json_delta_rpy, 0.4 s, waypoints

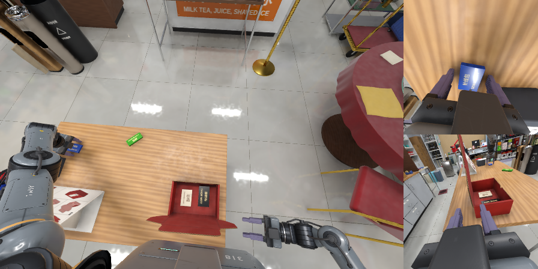R 86 -188 958, -3 96 -26, 100 3 0, 42. L 365 789 816, 2 17 -99, -99 11 0, 76. Base. Head 6 69. Camera 216 5 1618, 36 4 -93, 10 -100 0

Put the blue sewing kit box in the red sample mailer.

{"right": {"position": {"x": 0.0, "y": 1.1, "z": -0.3}, "rotation": {"roll": 0.1, "pitch": 0.0, "yaw": 0.0}}, "left": {"position": {"x": 0.7, "y": 2.0, "z": -0.4}, "rotation": {"roll": 0.2, "pitch": -0.1, "yaw": 0.1}, "grip": 0.38}, "base": {"forward": -0.1, "left": 0.0, "turn_left": 0.0}}
